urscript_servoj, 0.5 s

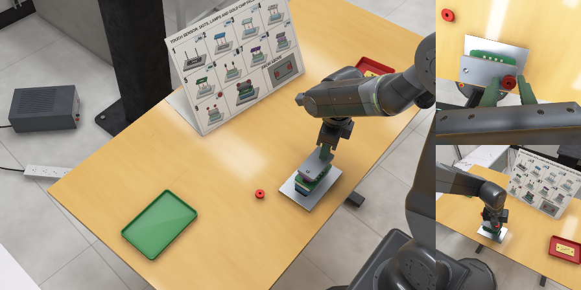R joints 14 27 108 0 46 147, 401 -152 896, 0 1 -100, 33 -95 -1, 32. Torso joints 421. Base. Camera 133 565 1863, 40 -45 -80, -75 -66 0
servoj([0.2451, 0.4629, 1.8878, 0.0068, 0.7942, 2.5604])
rq_move(181)
set_torso([0.421])
set_base([0.000, 0.000, 0.0000])

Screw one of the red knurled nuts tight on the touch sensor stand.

servoj([0.2426, 0.4630, 1.8915, 0.0002, 0.7865, 1.4598])
set_base([0.000, 0.000, -0.0003])
